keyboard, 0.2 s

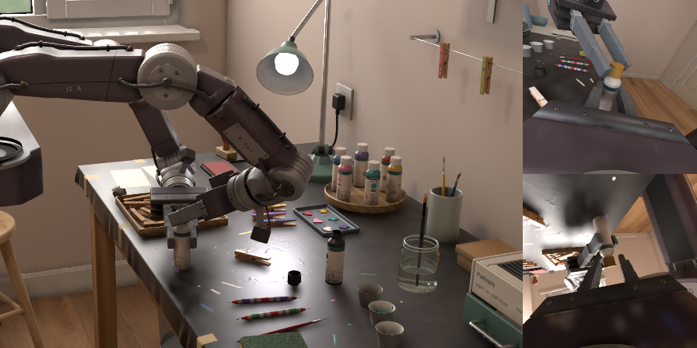R -119 593 1466, -69 50 52, -61 -3 -79, 38. L -125 644 1470, 13 23 -96, -99 0 -13, 30. Camera 699, 1 33 94, 100 -3 0

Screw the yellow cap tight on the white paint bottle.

R> w1 k1 q3 l2 L> x4
